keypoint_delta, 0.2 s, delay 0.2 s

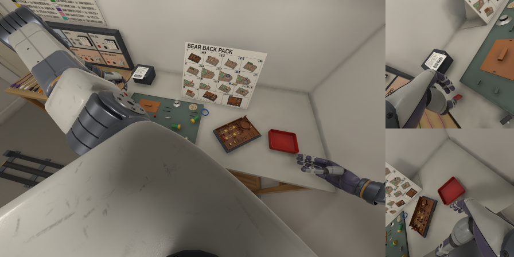R 418 487 127, -83 41 38, 56 61 57, 96, tips 15 -12 123, 21 106 124, 4 106 125, -13 107 122, -28 104 102. L -439 579 608, 0 100 0, -64 0 -77, 18, tips 15 -30 124, 24 -63 125, 6 -64 125, -10 -41 66, -21 -39 59. Base. Head 47 60. Camera 633, 0 87 49, 100 0 0

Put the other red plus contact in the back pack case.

Rt500500500i500500500r500500500l500500500 L501525501500501499500501499t500500500i500500500m500500500r500500500l500500500 B500500500
